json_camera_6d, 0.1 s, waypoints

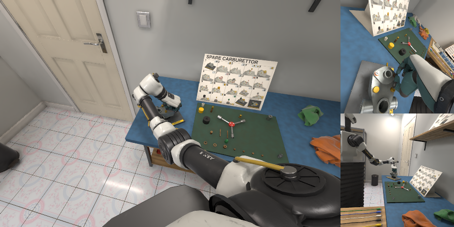R 14 -20 797, -1 65 76, 100 -3 4, 0, tips 17 36 106, 19 56 108, 7 43 68, -9 40 61, -21 39 55. Base. Head -26 49. Camera 694, 0 -65 -76
{"arm": {"position": [0.014, -0.020, 0.797], "rotation": [-0.047, -0.763, 0.644, 0.999, -0.028, 0.039], "gripper": 0.000, "thumb": [0.017, 0.036, 0.106], "index": [0.019, 0.056, 0.108], "middle": [0.007, 0.043, 0.068], "ring": [-0.009, 0.040, 0.061], "little": [-0.021, 0.039, 0.055]}, "base": [0.000, 0.000, 0.000], "head": [-0.448, 0.851]}

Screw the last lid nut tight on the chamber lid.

{"arm": {"position": [0.013, -0.020, 0.797], "rotation": [0.169, -0.745, 0.645, 0.986, 0.136, -0.100], "gripper": 0.000, "thumb": [0.017, 0.040, 0.104], "index": [0.020, 0.051, 0.105], "middle": [0.006, 0.043, 0.068], "ring": [-0.010, 0.040, 0.060], "little": [-0.021, 0.039, 0.055]}, "base": [0.000, 0.000, 0.000], "head": [-0.446, 0.851]}
